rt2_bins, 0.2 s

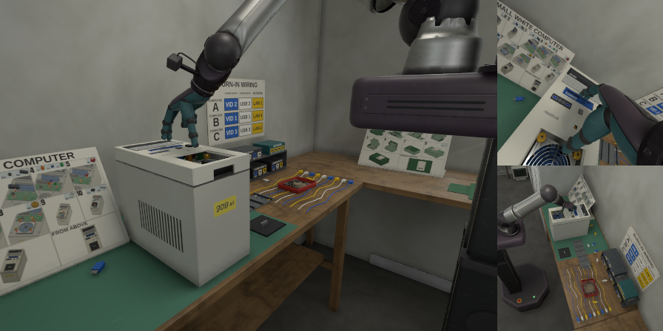R 546 209 308, 5 10 -99, 100 0 5, 96, tips 15 -13 123, 24 106 124, 6 107 125, -10 40 66, -22 40 59. Base. Camera -26 614 422, 63 -73 -26, -76 -65 0

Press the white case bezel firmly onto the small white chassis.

0 128 128 128 128 128 128 0 128 128 128 128 128 128 128 128 128 128 128 128 128 128 128 128 128 128
